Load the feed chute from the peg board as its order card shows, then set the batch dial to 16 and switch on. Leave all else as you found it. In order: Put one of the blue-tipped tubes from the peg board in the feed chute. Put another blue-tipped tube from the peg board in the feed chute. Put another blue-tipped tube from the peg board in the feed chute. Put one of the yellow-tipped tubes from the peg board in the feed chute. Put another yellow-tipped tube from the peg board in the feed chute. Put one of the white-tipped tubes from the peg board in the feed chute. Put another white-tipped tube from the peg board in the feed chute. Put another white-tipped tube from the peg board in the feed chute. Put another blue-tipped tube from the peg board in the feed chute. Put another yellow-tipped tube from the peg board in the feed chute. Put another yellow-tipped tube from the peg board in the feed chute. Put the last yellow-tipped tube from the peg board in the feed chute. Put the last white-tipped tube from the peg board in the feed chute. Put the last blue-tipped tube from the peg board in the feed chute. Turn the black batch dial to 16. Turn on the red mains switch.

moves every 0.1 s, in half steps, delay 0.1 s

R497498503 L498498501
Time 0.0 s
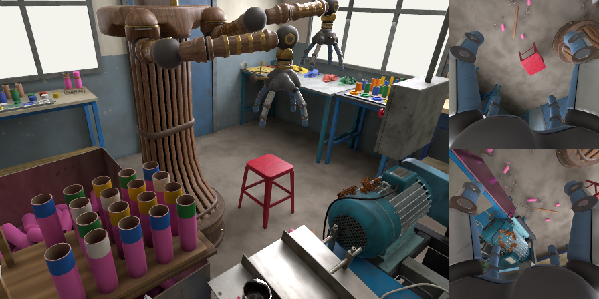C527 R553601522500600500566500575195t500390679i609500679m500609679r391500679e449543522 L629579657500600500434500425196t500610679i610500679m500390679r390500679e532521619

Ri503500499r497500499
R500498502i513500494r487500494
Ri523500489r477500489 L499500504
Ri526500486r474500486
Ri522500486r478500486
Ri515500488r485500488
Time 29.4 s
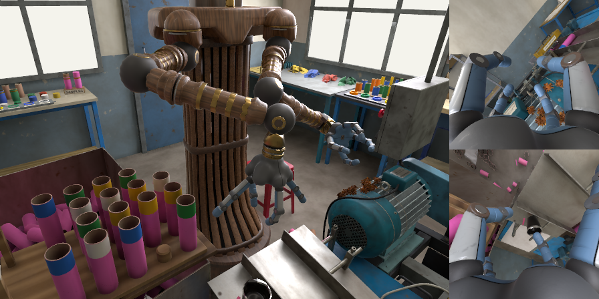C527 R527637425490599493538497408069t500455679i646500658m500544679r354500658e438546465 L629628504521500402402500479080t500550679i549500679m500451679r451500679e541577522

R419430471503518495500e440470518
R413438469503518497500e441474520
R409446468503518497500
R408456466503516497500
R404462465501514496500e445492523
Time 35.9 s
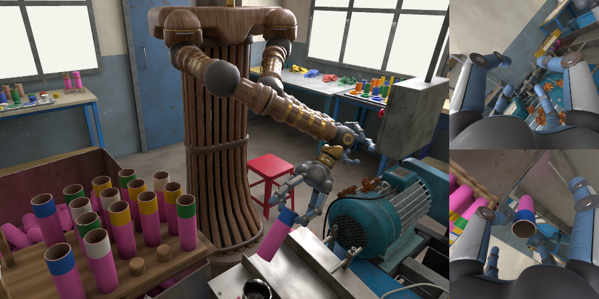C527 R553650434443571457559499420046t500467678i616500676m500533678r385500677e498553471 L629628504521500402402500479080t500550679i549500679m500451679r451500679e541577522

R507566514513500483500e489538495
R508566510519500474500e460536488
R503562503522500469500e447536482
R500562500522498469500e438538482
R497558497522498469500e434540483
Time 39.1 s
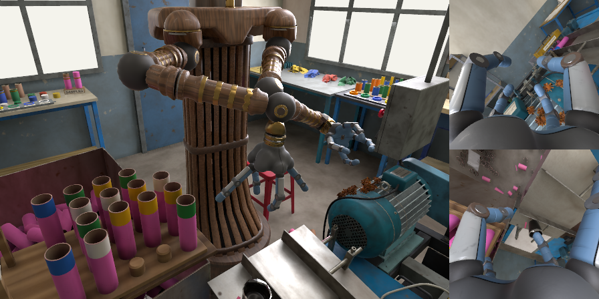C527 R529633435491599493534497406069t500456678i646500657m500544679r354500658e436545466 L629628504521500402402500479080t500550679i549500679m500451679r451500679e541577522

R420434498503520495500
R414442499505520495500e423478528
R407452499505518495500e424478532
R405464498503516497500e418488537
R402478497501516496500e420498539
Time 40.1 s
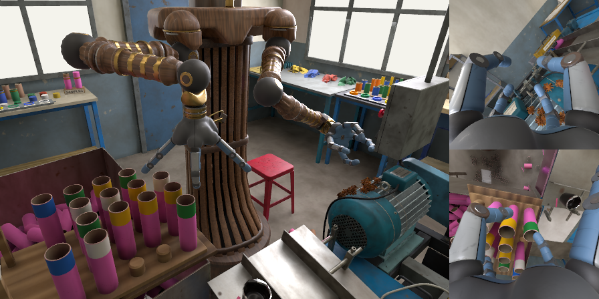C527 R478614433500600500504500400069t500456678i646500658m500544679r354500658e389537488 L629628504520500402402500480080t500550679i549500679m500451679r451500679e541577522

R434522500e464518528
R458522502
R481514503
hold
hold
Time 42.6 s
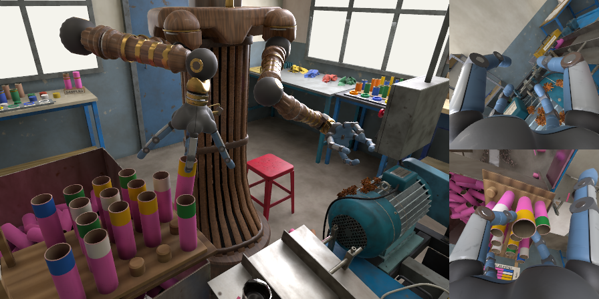C527 R476608441481598491516494402046t500466678i628500672m500532679r368500668e394526487 L629628504521500402402500479080t500550679i549500679m500451679r451500679e541577522

R602534514492478525500r508500505e639498432
R604540504492482523500r509500505e640514439
R602544495493484519500e637526448
R598546490494484517500e630534459
R597548486494484515500r503500501e632540468
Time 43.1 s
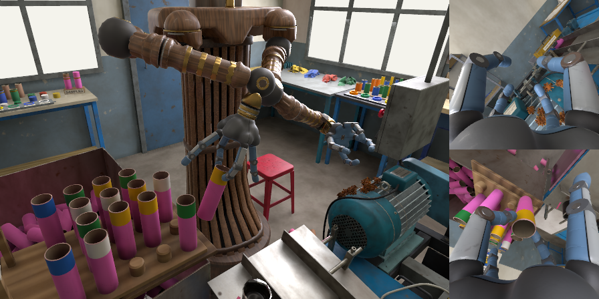C527 R502618443461590479536494407046t500466678i624500674m500532678r380500675e430526471 L629628504521500402402500479080t500550679i549500679m500451679r451500679e541577522

R597548486494486515500e630542477
R597548484492486515500r503500501e632544486
R597550484492486515500e625548495
R597550484492486515500e627552504
R595550483494486515500e623552513
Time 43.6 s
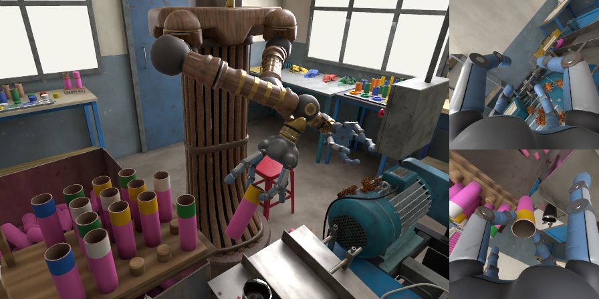C527 R529632437451582469549496413046t500466678i624500674m500532678r384500677e465537465 L629628504521500402402500479080t500550679i549500679m500451679r451500679e540577522

R591546484495486513500e617552520
R577538489493488511500e595546522
R558530490494490507500e575536521
R528516495497494503500
R506502500
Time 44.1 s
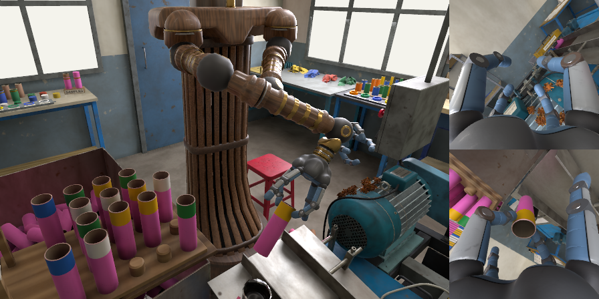C527 R551643432445573460558500419046t500466678i624500674m500532678r384500677e494549470 L629628504521500402402500479080t500550679i549500679m500451679r451500679e540577522

hold
hold
hold
hold
R502520509495500503500
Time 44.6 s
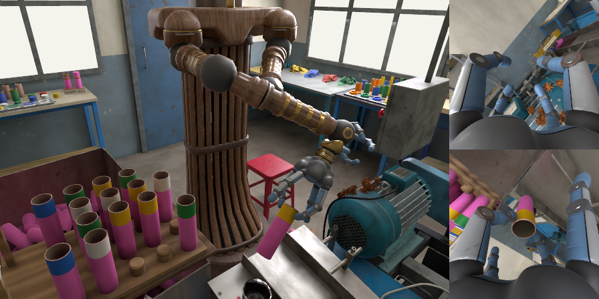C527 R552644432445573459559499419046t500466678i624500674m500532678r384500677e495549470 L629628504521500402402500479080t500550679i549500679m500451679r451500679e540577522

R504544516494498507500
R508560518497498503500
R508564517503500495500e511544505
R509566515513500483500e489540495
R508564508519500474500e464538487
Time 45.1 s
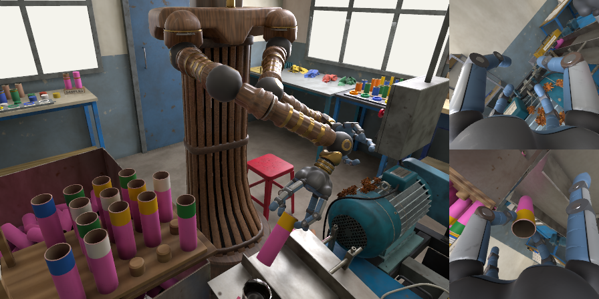C527 R554656435445572458560499420046t500466678i624500674m500532678r384500677e499557472 L629628504521500402402500479080t500550679i549500679m500451679r451500679e540577522

R503562503522500469500e447534482
R498562500523498467500
R496558499523498467500
R496554499522500469500
R499544498520500472500
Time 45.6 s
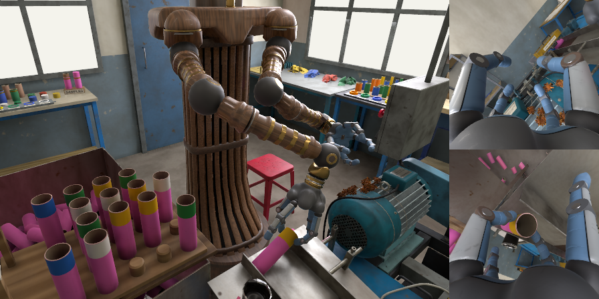C527 R555674436467591474560499420046t500466678i624500674m500532678r384500677e484567467 L629628504521500402402500479080t500550679i549500679m500451679r451500679e541577522

R500540500516500477500t500508496m499490496
R501528502512500485500e475528500
R503516503506498491500e489514501
R503506503e500508502
R501502504500500498500e500506502
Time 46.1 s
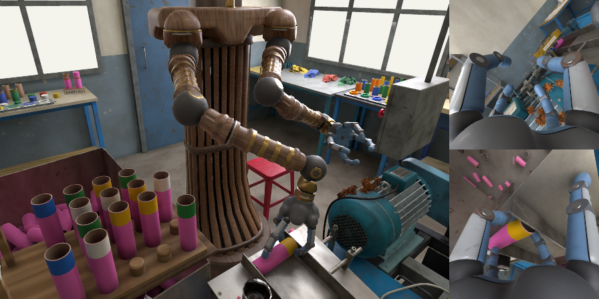C527 R556684436483598486560499420046t500466678i624500674m500532678r384500677e474574466 L629628504521500402402500479080t500550679i549500679m500451679r451500679e541577522

R500500502
hold
Rt500506498i504500497m500492497
R500502502t500502499i502500499m500497499r501500500
Rt500499500i501500500m500501500r500501500
R499502504t500499500m500501500r500500501
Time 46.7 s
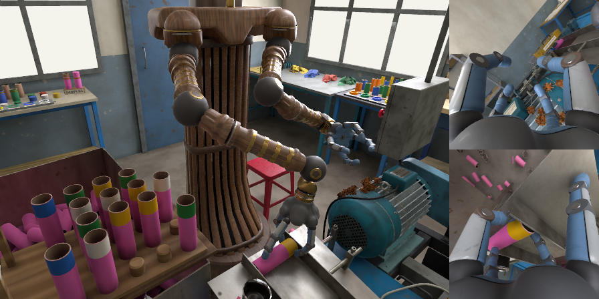C527 R557685436483598486560499420048t500466678i623500675m500533679r383500676e474574466 L629628504521500402402500479080t500550679i549500679m500451679r451500679e540577522

R500500502t500498500m500501500r500500501
R498478501t500498500i502500499m500502500
R498452501t500494500i508500495m500507499r491499495
R494424500500502498500t500491500i512500492m500510499r484500491e484460492
R487406503502504499500t500493501i508500494m500509500r483500490e478446490
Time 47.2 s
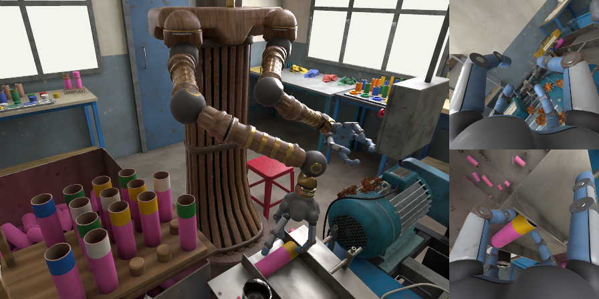C527 R556678436484598486560499420057t500461678i628500672m500537679r378500675e472572466 L629628504521500402402500479080t500550679i549500679m500451679r451500679e541577522

R468402498502508499500i512500491r485500489e455448491
R446410492503514497500i511500491r488500491e436454492
R432416491503518495500r490500492e423458495
R430418490503518495500i505500495r493500494e424460497
R430420492503520495500i504500496e427460502 Le500500500
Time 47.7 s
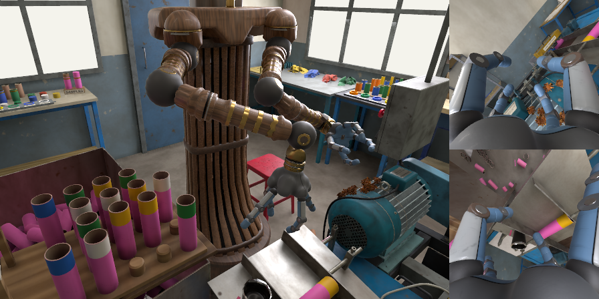C527 R544654435487599490550498414070t500455679i642500661m500545679r356500659e457557463 L629628504520500402402500480080t500550679i549500679m500451679r451500679e541577522

R428418490503520497500i505500496r498500498e428458506
R428420490503518497500i505500496r496500496e427464510
R430420492503518495500i505500496e431464513
R426424491503518495500i501500499e430464517
R422428490503518497500r497500497e429468521
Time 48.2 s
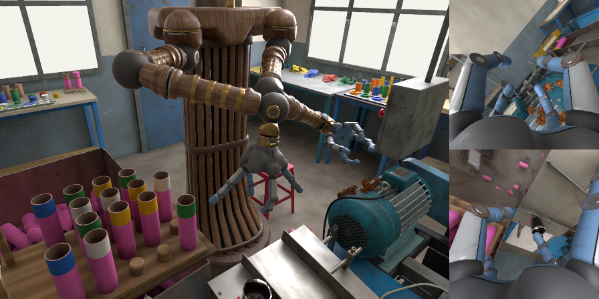C527 R524632432491599494534497406070t500455679i646500658m500545679r357500660e434545466 L629628504521500402402500479080t500550679i549500679m500451679r451500679e541577522

R416434489503518497500e428472525
R412442490503518495500e427474529
R408450489503518495500r497500497
R404460488503516497500
R400472487502514499500e431492536
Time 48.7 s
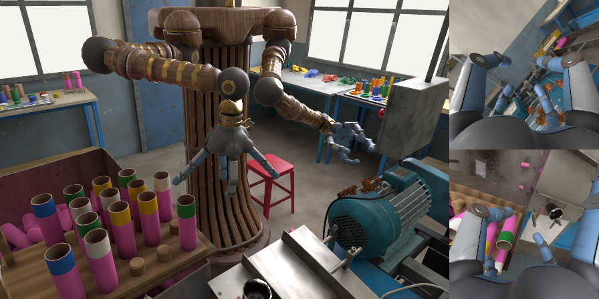C527 R500617428496600497518498402070t500455679i646500658m500545679r359500662e411537475 L629628504520500402402500480080t500550679i549500679m500451679r451500679e541577522

R398482486502512499500r497500497e432496538
R398490488503512497500e432506540
R398496488503512497500r497500497e436508541
R396500488500510498500r494500495e442508541
R398502488500510498500e446510540
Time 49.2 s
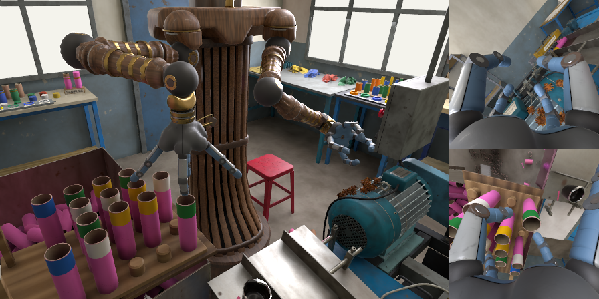C527 R471614424499600500506500400070t500455679i646500658m500545679r361500663e391536487 L629628504520500402402500480080t500550679i549500679m500451679r451500679e541577522

R402508489500510498500r492500493e451514539
R410516489500508500500r497500497e461520531
R432522493500504500500e474522520
R457522497500502500500e487518509
R482512499e498508501
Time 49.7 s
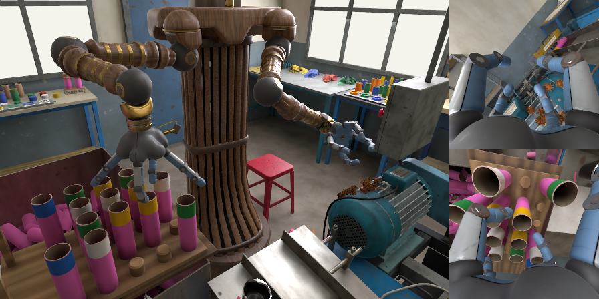C527 R448618421501600500500500400070t500455679i646500658m500545679r354500658e377540498 L629628504521500402402500479080t500550679i549500679m500451679r451500679e541577522

R496502501
hold
hold
R503510505t500504500m500497500
R505522505t500506500m500495500
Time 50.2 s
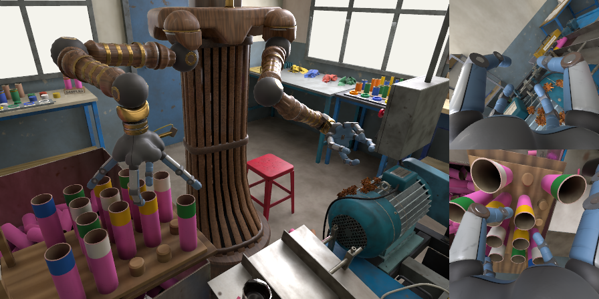C527 R446619421501600500499500400070t500455679i646500658m500545679r354500658e376541499 L629628504521500402402500479080t500550679i549500679m500451679r451500679e541577522

R505526505t500506500
R503524505t500506500m500495500
R501516504t500506500m500495500
R501508502t500506500m500495500
R501502502t500506500m500495500
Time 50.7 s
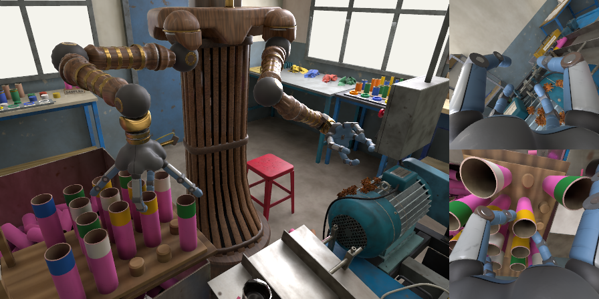C527 R447626421501600500499500400053t500465679i646500658m500538679r354500658e376545498 L629628504521500402402500479080t500550679i549500679m500451679r451500679e541577522

Rt500506500m500495500
Rt500502499m500497499
R501494504t500505497i497500503m500492496r504500504
R501470504t500507495i493500506m500487494r508500506e508484494
R503440505500500502500t500508496i493500506e509464496
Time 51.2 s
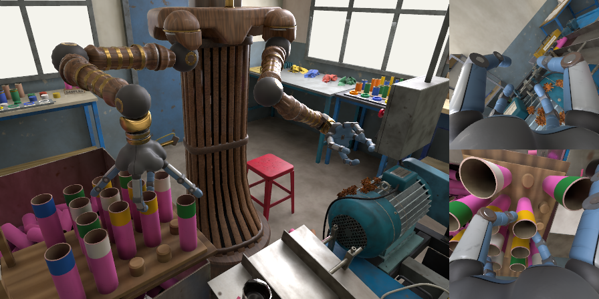C527 R447626421501600500499500400047t500468679i645500659m500535679r356500659e376545498 L629628504521500402402500479080t500550679i549500679m500451679r451500679e541577522

R517418515499496506500t500509496i492500506r508500506e514452495
R536416530498492510500t500508497i492500506r508500506e521448491
R562440547496488515500i492500506r508500505e534448480
R584472561493484519500i492500505r508500505e547456469
R592492567492482523500i492500505r508500505e560462460
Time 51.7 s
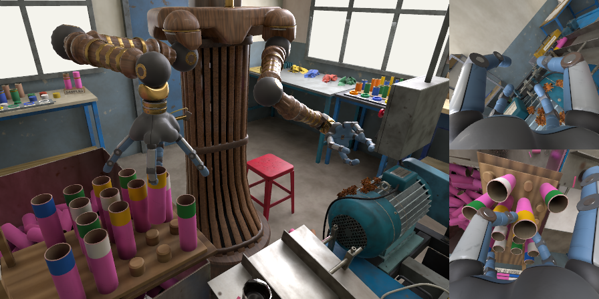C527 R456608428492600497507497400046t500469678i633500668m499535678r369500669e380532497 L629628504521500402402500479080t500550679i549500679m500451679r451500679e541577522

R593500565494480523500i493500504r508500505e573468450
R597508556494480523500i493500504r509500505e587476442
R602516547493482521500i494500503r509500504e603484438
R605524533493482521500i495500503r507500503e616496435
R604530520495482521500i496500502e626508435
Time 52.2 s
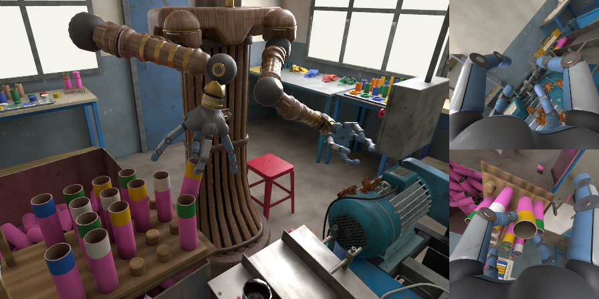C527 R482611442472595486526493404046t500469678i622500674m499535678r381500675e401523483 L629628504521500402402500479080t500550679i549500679m500451679r451500679e541577522

R605536510495484519500e633518441
R603542502494484517500e635526450
R601544493494484515500i498500501e630534459
R598546488494486515500e628538469
R597548486494486515500e630542477
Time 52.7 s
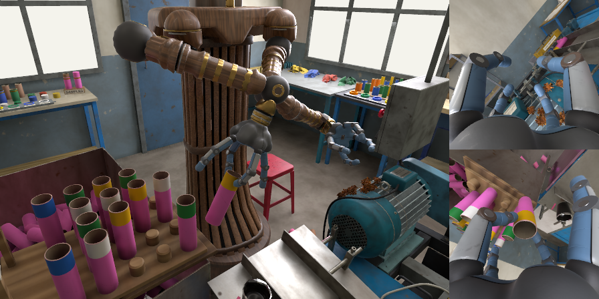C527 R510622441458588476541495409046t500469678i618500676m500535678r384500676e437527469 L629628504521500402402500479080t500550679i549500679m500451679r451500679e541577522

R597548484492486515500e630548486
R597548484492486515500e625548495
R597550484492486515500e627552504
R595548483495486513500e621548512
R591546484495486513500
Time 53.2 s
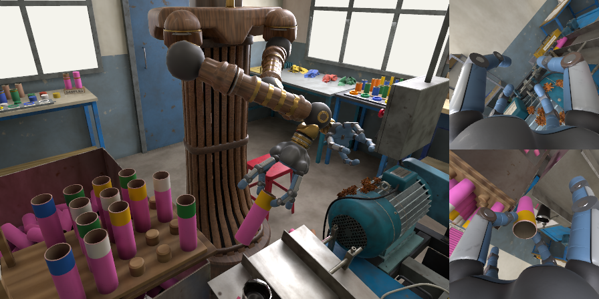C527 R537636436449579466552497415046t500469678i618500677m500535678r384500676e473539466 L629628504521500402402500479080t500550679i549500679m500451679r451500679e540577522

R576538486493488511500
R558530492494490509500
R530516495
R507502498498496500500
R496498501
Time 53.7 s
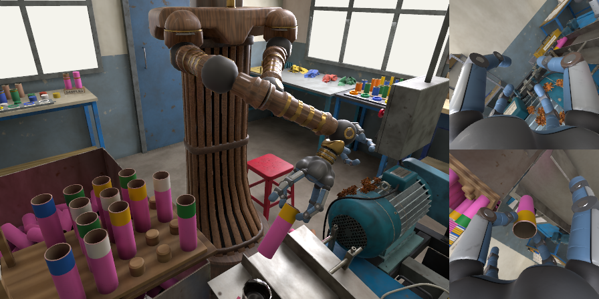C527 R552644432445573459559499419046t500469678i617500677m500535678r384500676e496549471 L629628504521500402402500479080t500550679i549500679m500451679r451500679e540577522

hold
hold
hold
hold
R500498500
hold
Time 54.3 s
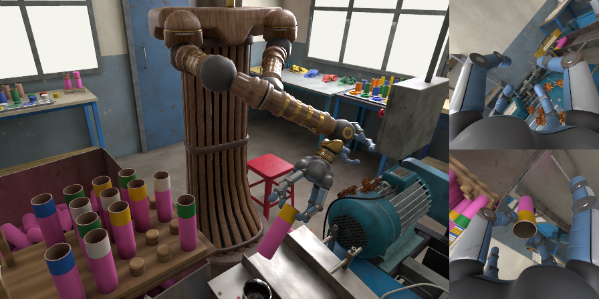C527 R552644432446573459560499420046t500469678i617500677m500535678r384500676e495549470 L629628504521500402402500479080t500550679i549500679m500451679r451500679e540577522

hold
hold
R499520510497500505500
R502542515494500509500e534534513
R506558518498500501500e529538509
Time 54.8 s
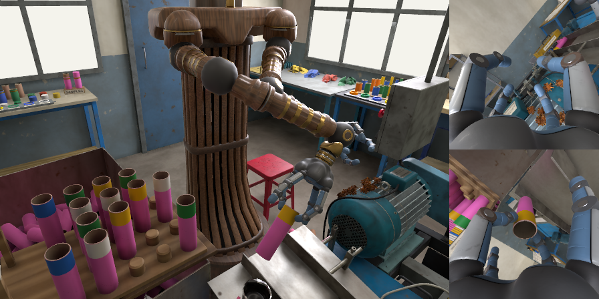C527 R552647433444571458560499420046t500469678i617500677m500535678r384500676e496551471 L629628504521500402402500479080t500550679i549500679m500451679r451500679e540577522

R508564518504500493500
R506568516513500483500
R506564508519500474500
R503562503522500471500e444534484
R500562500522498469500e442532483
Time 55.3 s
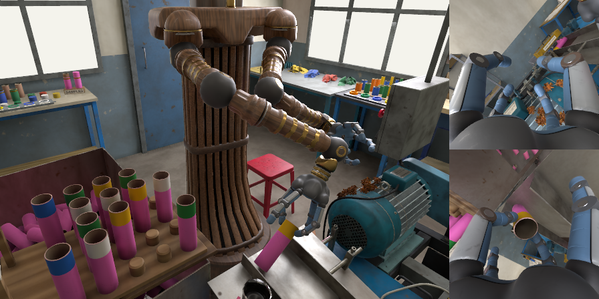C527 R555665436454582465559499419046t500469678i617500677m499535678r384500677e495561470 L629628504521500402402500479080t500550679i549500679m500451679r451500679e540577522

R499556498523498467500
R497554497522500469500
R499546498520500472500
R500540500516500477500
R501526502510500484500
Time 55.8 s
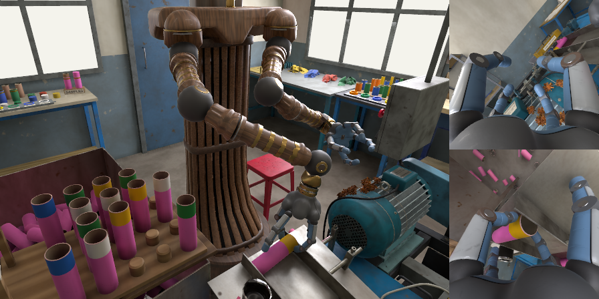C527 R556681436478596483559499419046t500469678i617500677m500535678r384500677e478571466 L629628504521500402402500479080t500550679i549500679m500451679r451500679e541577522

R501516502506498491500
R501508502503498495500
hold
hold
hold
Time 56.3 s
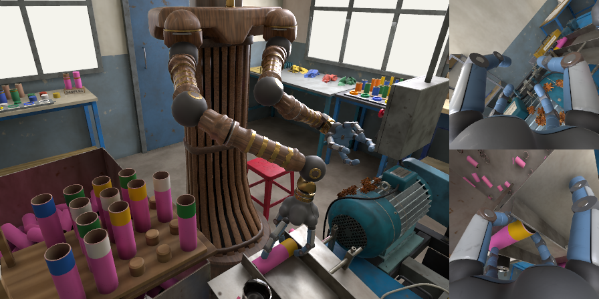C527 R556684436483598487560499420046t500469679i617500677m499535678r383500676e474575466 L629628504521500402402500479080t500550679i549500679m500451679r451500679e541577522

R500500502t500506498m500491497
R500502502t500502499m500497499r501500500
Rt500499500m500501500r500501500
R500498502t500499500m500501500r500500501
R498478501t500498500m500502500r500500501e497486497
R498450501500502498500t500498500e491468494
R493420502t500492500i508500496m500506500r493500496e484460492
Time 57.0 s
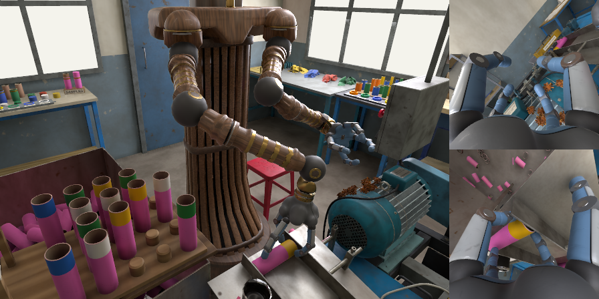C527 R556683436484598487560499420050t500467679i617500677m499536679r382500676e473574466 L629628504521500402402500479080t500550679i549500679m500451679r451500679e541577522

R482406506500506498500t500489500i516500490m501508500r484500491e471452491
R459406508501514496500i521500487m501506500r480500487e451448490
R436416508503520497500i519500487r484500489e428456492
R421424509503524497500i513500490r486500490e419460496
R417426510503526497500i507500494m500501500e411462500
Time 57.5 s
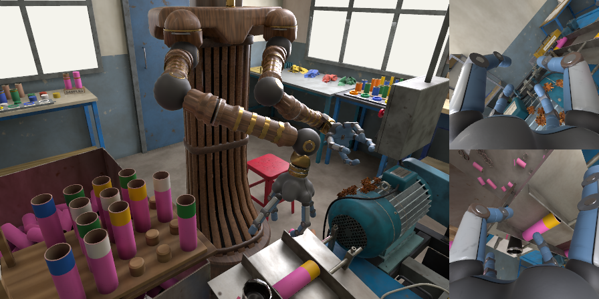C527 R548661437485598488552497415069t500456679i638500664m500544679r364500665e460559463 L629628504521500402402500479080t500550679i549500679m500451679r451500679e541577522

R417426510503528495500i504500496r494500495e412460506
R418428512503528495500i505500496
R418426512503526497500
R419424510503526497500r499500499
R417428510503528497500i501500499e417460524
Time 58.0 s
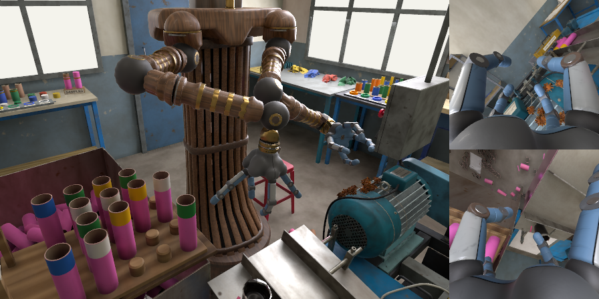C527 R525641440489599493529496404070t500455679i645500659m500545679r355500658e433548466 L629628504521500402402500479080t500550679i549500679m500451679r451500679e540577522

R415430511503528497500e416458530
R415432511501526496500e417466534
R412438513501526494500e413472542
R408444512503528495500e414474546
R402450512503528497500e417476551
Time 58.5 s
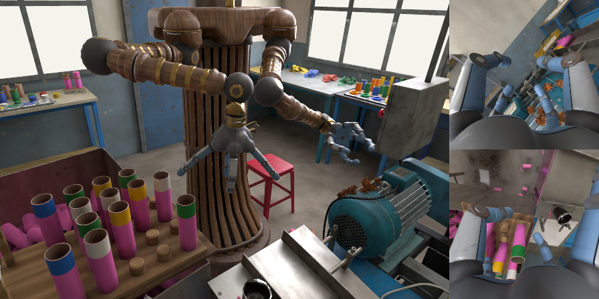C527 R502622443493600496504496400070t500455679i646500658m500545679r355500658e408537476 L629628504521500402402500479080t500550679i549500679m500451679r451500679e541577522

R400460513503528497500e415484557
R397474515503528495500e414494563
R393486514503526495500e417504565
R394498512501526496500e421510568
R398508513501524496500e429512568
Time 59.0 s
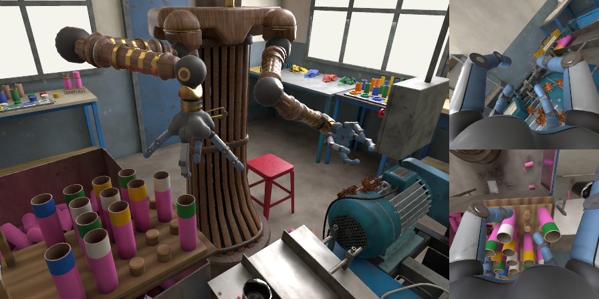C527 R473613446498600499478499403070t500455679i646500658m500545679r355500658e383533494 L629628504520500402402500480080t500550679i549500679m500451679r451500679e541577522

R406516513501518496500e440514563
R429522513502510499500
R456524509502506500500
R481514503500502502500
hold
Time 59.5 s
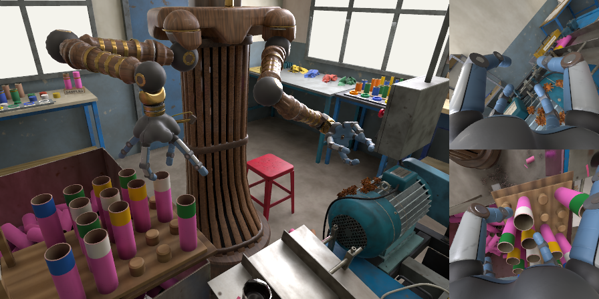C527 R451618449501600501463501407070t500455679i646500658m500545679r355500658e367537510 L629628504521500402402500479080t500550679i549500679m500451679r451500679e541577522

hold
hold
R501498504
hold
R501498504
hold
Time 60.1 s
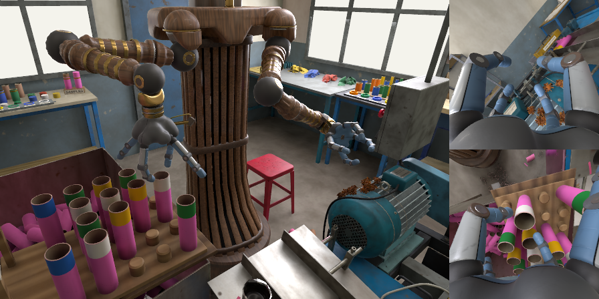C527 R451619448500600500464500407070t500455679i646500658m500545679r355500658e367537510 L629628504521500402402500479080t500550679i549500679m500451679r451500679e541577522

hold
R503510505t500503500m500497500
R503524503t500505500m500495500
R503528503t500505500m500495500
R501524502t500505500m500495500
R501516504t500505500m500495500
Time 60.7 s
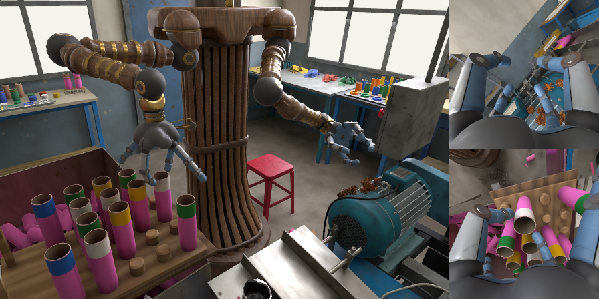C527 R451624449500600500464500407062t500460679i646500658m500541679r355500658e367540510 L629628504521500402402500479080t500550679i549500679m500451679r451500679e541577522

R501508502t500505500m500495500
R501502502t500505500m500495500
Rt500505500m500495500
Rt500502500m500498500
R501494504t500503499i499500501m500495498r501500501
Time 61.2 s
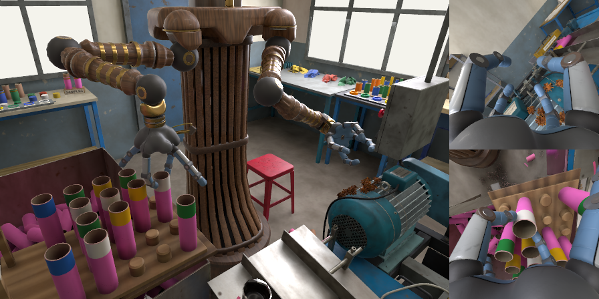C527 R451626449500600500464500407049t500467679i646500658m500535680r355500658e367542509 L629628504521500402402500479080t500550679i549500679m500451679r451500679e541577522

R501472504t500505497i495500504m500490496r506500505e504482499
R503446503t500508496i493500506m500487494r508500506e509466498
R515424500499496504500i492500506r508500506e517454490
R533418498498492508500t500509497i492500506m500488495r508500506e534450472
R564438494498484514500i492500506r508500505e562452442
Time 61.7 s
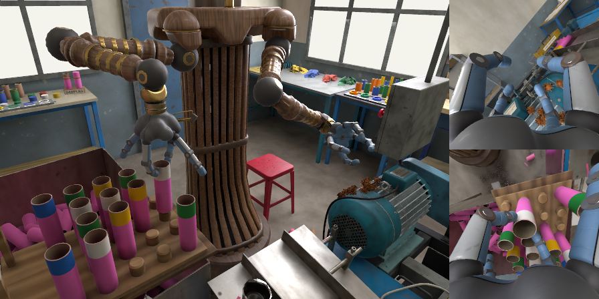C527 R453614448499600499465499406046t500467679i638500664m500533678r362500664e368535509 L629628504521500402402500479080t500550679i549500679m500451679r451500679e541577522

R592468488497476518500i492500505r508500505e590464416
R605488486496472522500i492500505r508500505e609472406
R604496488496472524500t500508496i492500505r507500504e618476410
R603504491496474522500i492500505r507500504e622486418
R601510491496474522500i491500505r507500504e627494425
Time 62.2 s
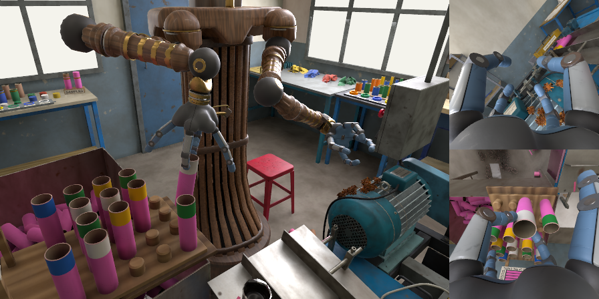C527 R478608444480598495489493401046t500468679i627500672m500533678r374500671e393524489 L629629504521500402402500479080t500550679i549500679m500451679r451500679e541577522

R599516490495472521500e630500434
R599524490495472521500i495500502r506500503e630508443
R599532490495474519500i496500502r506500503e633518449
R598536490495474519500e628524459
R593542491495474519500e628530467
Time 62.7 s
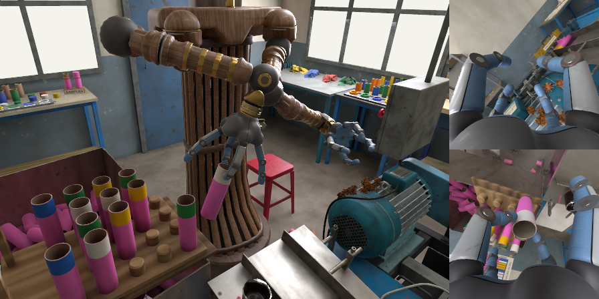C527 R505615440463592485516490402046t500468678i618500676m500533678r383500676e428524472 L629628504521500402402500479080t500550679i549500679m500451679r451500679e541577522

R591548490497476520500e626538475
R589552492496476517500e624544482
R587554491496476517500e620544491
R584554493496476517500e618544499
R586554493496476517500e620550506
